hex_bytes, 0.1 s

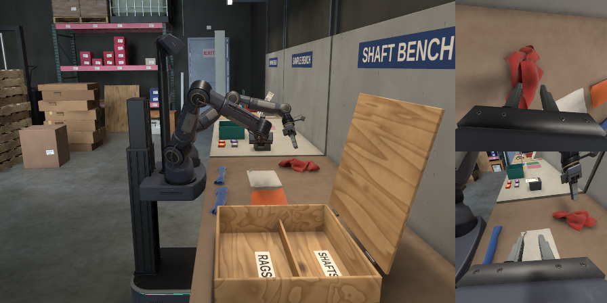R 156 379 1734, 3 50 86, 100 0 -3, 30. L 384 446 1993, 23 86 -46, -31 -38 -87, 38. Base. Camera 1374, 0 23 97, 100 1 0

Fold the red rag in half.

800800800800800800BA681C7DE815786818763A89800800800
